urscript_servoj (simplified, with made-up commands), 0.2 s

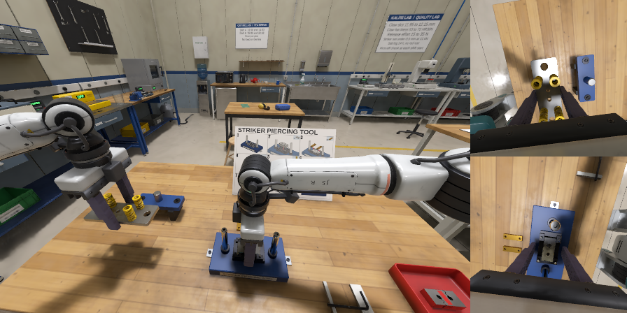R joints 96 14 -100 97 -86 81 -8, 413 -2 55, 0 0 -100, -100 -1 0, 68. L joints 102 69 -88 111 -81 100 -45, 406 334 158, 0 0 -100, 100 2 0, 58. Torso joints 387. Base. Camera 160 10 500, 86 9 -51, 11 -99 0
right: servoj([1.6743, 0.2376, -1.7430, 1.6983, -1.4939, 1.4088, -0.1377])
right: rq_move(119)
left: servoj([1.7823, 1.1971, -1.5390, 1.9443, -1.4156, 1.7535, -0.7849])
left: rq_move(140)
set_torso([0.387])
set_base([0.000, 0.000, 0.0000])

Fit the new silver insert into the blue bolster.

right: servoj([1.6742, 0.2404, -1.7433, 1.7030, -1.4956, 1.4073, -0.1354])
right: rq_move(116)
left: servoj([1.7870, 1.1962, -1.5354, 1.9446, -1.4115, 1.7595, -0.7826])
left: rq_move(160)
set_base([0.000, 0.000, -0.0002])
